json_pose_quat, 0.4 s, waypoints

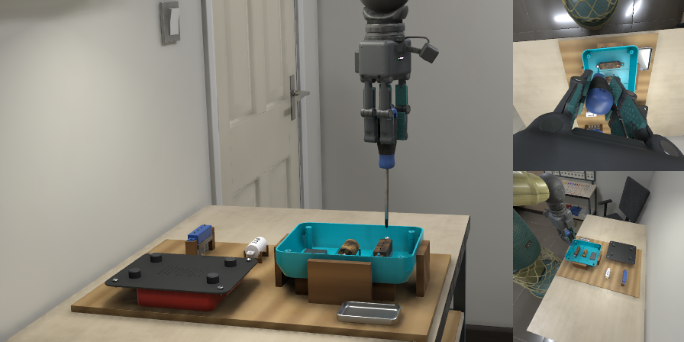R 536 -1 1116, 0 0 -100, 41 91 0, 31. Base. Camera 394 1362 1339, 25 -95 -20, -97 -25 -4
{"arm": {"position": [0.536, -0.001, 1.116], "rotation": [0.001, -0.211, -0.977, -0.002], "gripper": 0.031}, "base": [0.000, 0.000, 0.000]}

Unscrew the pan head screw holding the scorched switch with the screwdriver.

{"arm": {"position": [0.536, -0.002, 1.119], "rotation": [0.000, -0.639, -0.769, 0.001], "gripper": 0.000}}
